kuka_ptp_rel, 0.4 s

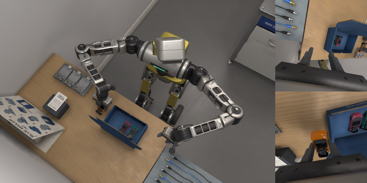R joints 95 53 -86 114 -97 90 63, 450 -209 130, 25 -2 -97, 4 100 -1, 42. L joints 114 62 -102 104 -63 73 39, 450 211 191, 14 -43 -89, -6 -90 42, 50. Torso joints 387. Base. Camera 763 269 1615, -32 -21 -92, -50 87 -3

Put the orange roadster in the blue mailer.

R: PTP_REL {A1 -1.16, A2 -16.01, A3 -0.42, A4 -6.74, A5 -2.22, A6 0.95, A7 9.13}
R: GRIP(36.3)
L: PTP_REL {A1 -0.03, A2 0.00, A3 -0.01, A4 -0.05, A5 0.01, A6 0.00, A7 -0.05}
